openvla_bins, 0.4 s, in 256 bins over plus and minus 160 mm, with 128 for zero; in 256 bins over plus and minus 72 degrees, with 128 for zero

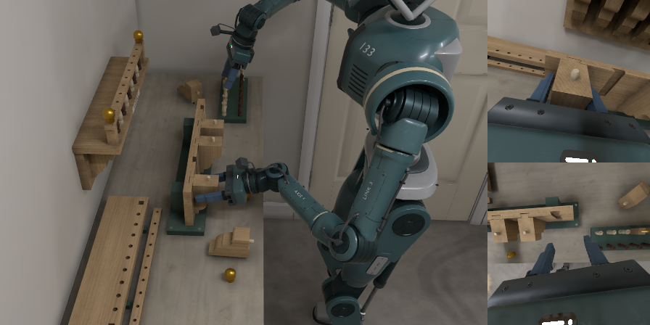R -51 -255 1654, -36 74 56, -14 -64 75, 56. L -113 72 1443, -97 16 17, 2 -64 76, 56. Base. Camera 1094, 2 -77 -64

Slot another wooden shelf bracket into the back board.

122 126 138 136 119 120 140 156 118 119 128 128 128 131 128 128 128
